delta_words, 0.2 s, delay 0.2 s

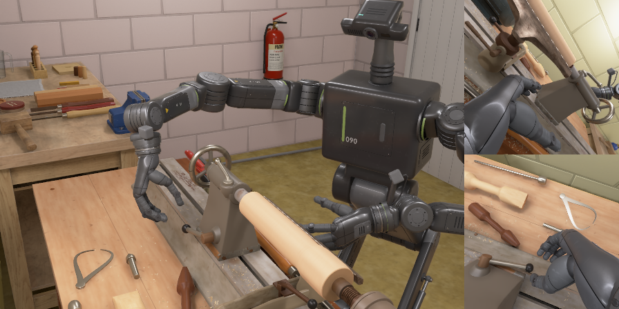R -142 562 1035, 68 72 -12, -71 62 -34, 36, tips 15 21 125, 21 72 125, 4 72 125, -12 73 122, -27 75 109. L 166 541 970, -82 6 58, 55 -22 80, 96, tips 15 12 123, 21 -106 124, 4 -106 125, -13 -107 122, -28 -104 102. Camera 1548, 0 38 93, 100 0 0

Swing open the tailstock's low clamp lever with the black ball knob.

R right 28 down 36 near 4 tipaway 0 close 1t500502500i500499500m500499500r500498500l500499500 L right 0
